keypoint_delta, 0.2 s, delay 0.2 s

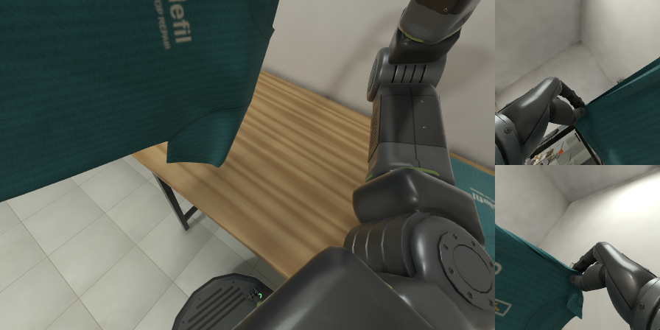R 30 -76 390, -47 57 67, -33 -82 47, 1, tips 14 35 125, 21 52 126, 4 52 126, -13 47 122, -28 48 109. L -454 -74 61, -46 58 67, 33 82 -47, 0, tips 18 -39 124, 22 -53 127, 8 -51 126, -13 -47 122, -28 -48 110. Base. Head -35 45. Camera 452, 8 79 60, 100 -10 0

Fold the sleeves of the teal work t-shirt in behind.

R500500500499496503502504498t503524491i498487495m500492496r500499500l500500500 L500500500500500500500500500t503459475i497526487m496512493r500500500l500499500 B500500500
